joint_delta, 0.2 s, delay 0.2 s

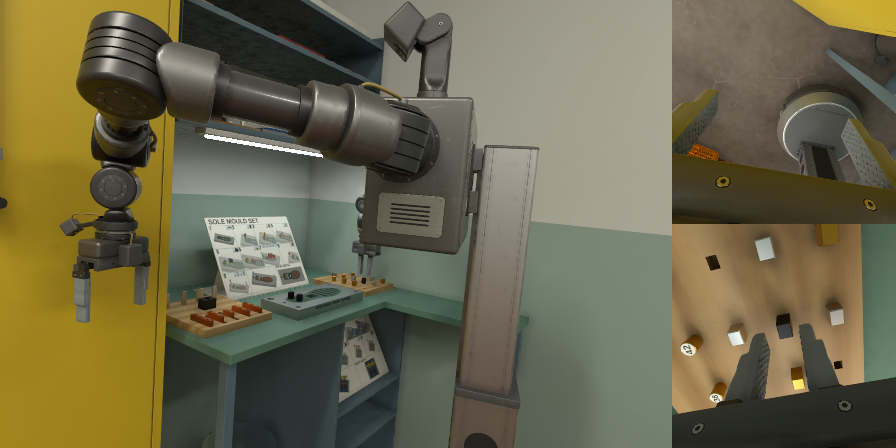R joints 87 76 -124 61 -57 16 6, 359 -743 72, 0 0 -100, -96 28 0, 28. L joints 102 45 -118 100 -69 5 143, 519 362 170, 0 0 -100, 0 -100 0, 110. Torso joints 865. Base. Camera -79 934 409, 32 -94 -9, -94 -33 8

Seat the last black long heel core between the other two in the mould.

R474493501495524506510500 B500500500
